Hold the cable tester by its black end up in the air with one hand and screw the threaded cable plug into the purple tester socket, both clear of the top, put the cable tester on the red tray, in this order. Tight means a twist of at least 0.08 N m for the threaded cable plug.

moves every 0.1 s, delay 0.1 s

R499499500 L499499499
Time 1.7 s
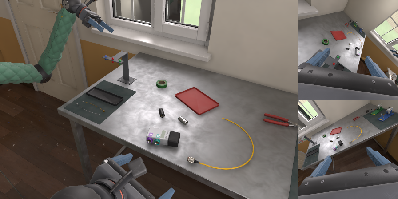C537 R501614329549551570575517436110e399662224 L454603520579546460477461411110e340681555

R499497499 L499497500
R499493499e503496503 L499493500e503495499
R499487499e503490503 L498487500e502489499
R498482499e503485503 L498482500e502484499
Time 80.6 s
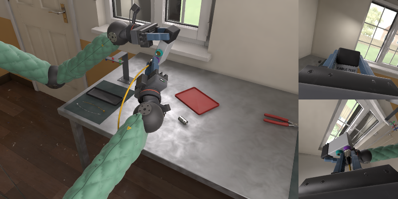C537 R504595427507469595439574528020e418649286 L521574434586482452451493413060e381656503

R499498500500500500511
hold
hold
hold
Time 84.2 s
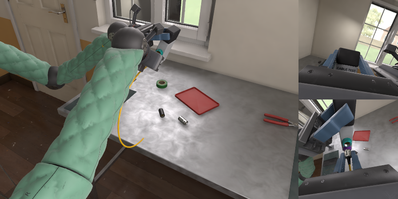C537 R504596427519558579579539452020e442599273 L522573433586482453451493413060e381656503

R499498500524505543500
R499498500525505544500
R500497500525506544500
R500497500524505543500
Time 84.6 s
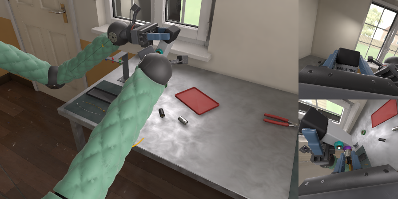C537 R504596427495528596531592475020e435619276 L521573433586482452451493413060e381656504

R500497500524505544500
R500498500524505544500
R501498499523505543500
R501498499519504535500
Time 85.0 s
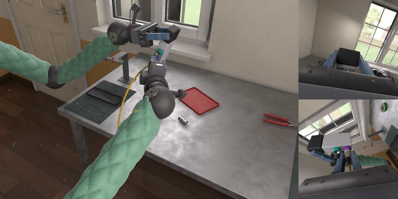C537 R504595427496487599466593511020e424641283 L521573433586482452451493413060e381656504

R500498499514503525500
R500499499508502515500
hold
hold
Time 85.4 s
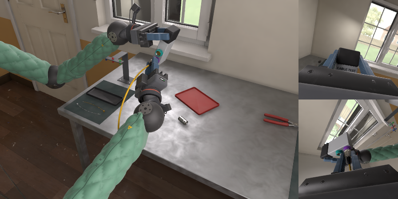C537 R504595427507469595439574528020e418649286 L521574434586482452450493413060e381656503

hold
hold
hold
hold
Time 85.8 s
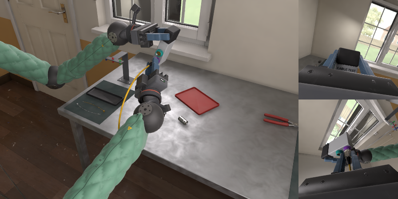C537 R504595427507469595439574528020e418649286 L521574434586482452451493413060e381656504

R499498500500500500511
hold
hold
hold
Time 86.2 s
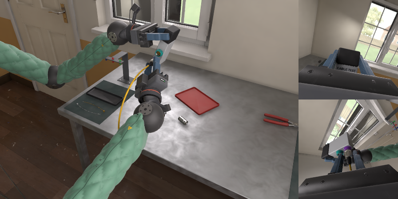C537 R505595427507469595439574528031e418649286 L521574434586483452450493413060e381656504

hold
R498499500495500491500
R498499500489498480500
R498498500483497470500
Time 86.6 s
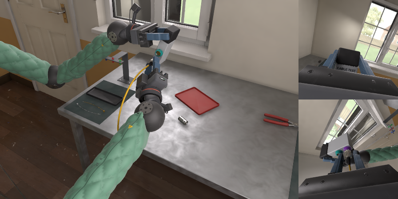C537 R504595427502476597450584522031e421644284 L521574434586483452450493413060e381656504

R499499499479497463500e528460492
R498500499476496459500
R498500499474496457500
R498498499474496456500
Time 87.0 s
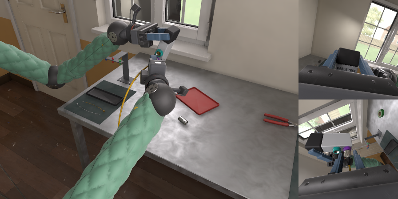C537 R504596427493508599499600492031e430630279 L521574434586483452450493413060e381656504

R499500499474496457500
R499500500474496456500
R500499499474496456500
R499499499474496457500
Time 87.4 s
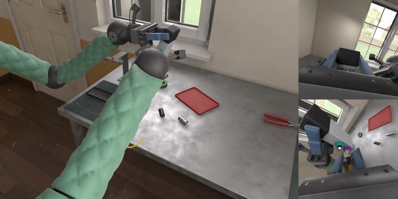C537 R505597427510550586566562457031e441602272 L521574433586483452450493413060e381656504

R500498499474496456500
R500499499475496457500
R500499499475496457500
R500498500477496459500
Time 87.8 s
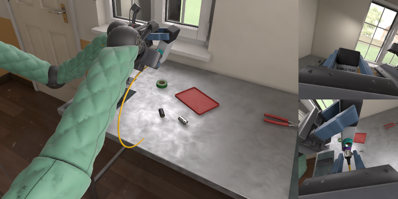C537 R505597426544562565587489451031e445586272 L521574434586483452450493413060e381656504

R499497500479497462500
R499498500482498469500
R499498500484498473469
R499498499490499482500
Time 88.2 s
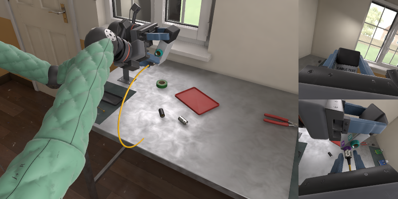C537 R505596427571550551569436466031e447582275 L521574434586483452450493413060e381656504

R499498499496500493500
hold
hold
R499499499504500506500
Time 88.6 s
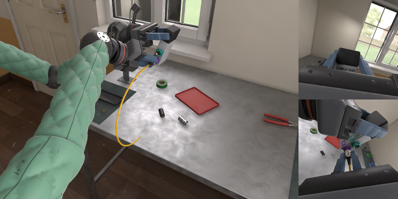C537 R506596426573547549565431469020e447582275 L521573434586483452450493413060e381656504

R498499500509501515500
R498500500514503525500
R498499500519504533500e497511497
R498500500522504538500
